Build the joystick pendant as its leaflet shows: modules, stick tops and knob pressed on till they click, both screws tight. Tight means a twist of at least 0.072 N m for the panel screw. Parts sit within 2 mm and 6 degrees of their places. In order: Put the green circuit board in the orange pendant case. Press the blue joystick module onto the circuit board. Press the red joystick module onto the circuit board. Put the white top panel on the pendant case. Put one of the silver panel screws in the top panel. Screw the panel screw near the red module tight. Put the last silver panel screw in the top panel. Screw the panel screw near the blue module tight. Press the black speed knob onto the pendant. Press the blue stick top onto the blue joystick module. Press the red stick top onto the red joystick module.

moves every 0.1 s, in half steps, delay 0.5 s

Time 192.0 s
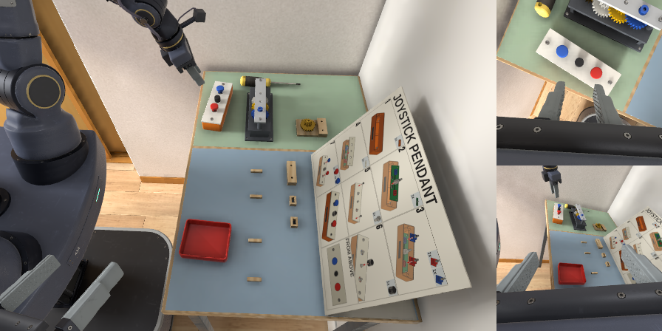C556 R450602281534532588589460480110e373535254 L467647426535593512531500405037e389540416

hold
hold
hold
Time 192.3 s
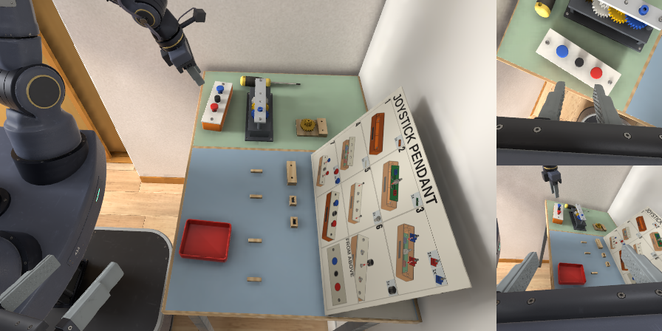C556 R450602281534532588589460480110e373535254 L467647426535593512531500405037e389540416

done
